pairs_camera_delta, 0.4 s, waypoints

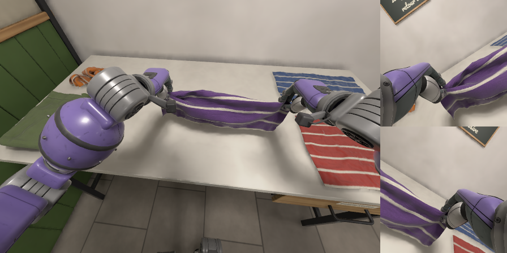R 272 -57 428, 0 27 96, 14 -95 27, 0, tips 14 48 121, 23 56 125, 4 57 125, -13 52 122. L -71 -95 458, 10 29 95, -12 95 -27, 0, tips 14 -48 120, 21 -61 126, 4 -61 126, -13 -53 122. Base. Head 0 52. Camera 1279, 0 -62 -79

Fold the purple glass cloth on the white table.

R: position x=+0 y=+0 z=+0 rotation rx=-0.2 ry=+0.1 rz=+0.0 thumb thumb_x=+6 thumb_y=+28 thumb_z=-18 index index_x=-3 index_y=-23 index_z=-11 middle middle_x=+1 middle_y=-12 middle_z=-5 ring ring_x=+0 ring_y=+1 ring_z=+0 | L: position x=+0 y=+0 z=-1 rotation rx=-0.3 ry=+0.3 rz=-0.1 thumb thumb_x=+6 thumb_y=-28 thumb_z=-17 index index_x=-1 index_y=+25 index_z=-11 middle middle_x=+1 middle_y=+15 middle_z=-7 ring ring_x=+0 ring_y=-1 ring_z=+0 | base forward=-50 left=-55 turn_left=-0.8 | head pan=+0.0 tilt=+0.1
